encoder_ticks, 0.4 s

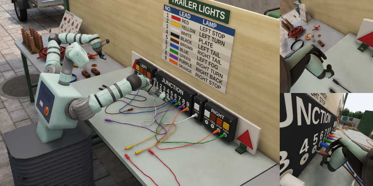R joints 127 37 -121 77 -144 104 -45, 723 -202 843, 59 -16 -79, 0 -98 19, 2, tips 14 28 90, 17 48 92, 6 38 53. L joints 146 92 -105 117 -129 114 -79, 540 313 992, 33 -30 -90, -16 -95 26, 12, tips 15 -22 90, 14 -57 91, 5 -37 62. Torso joints 98. Base. Camera -385 -1573 1918, 47 73 -50, 84 -54 0
3489,2467,671,2922,410,3229,1538,2,14,28,90,17,48,92,6,38,53,3708,3097,856,3378,586,3348,1154,12,15,-22,90,14,-57,91,5,-37,62,98,0,0,2048

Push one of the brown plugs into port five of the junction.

3476,2457,675,2880,415,3213,1521,0,15,38,86,17,38,86,6,38,52,3707,3094,856,3376,587,3347,1154,12,15,-22,90,14,-56,91,5,-37,63,98,0,0,2048
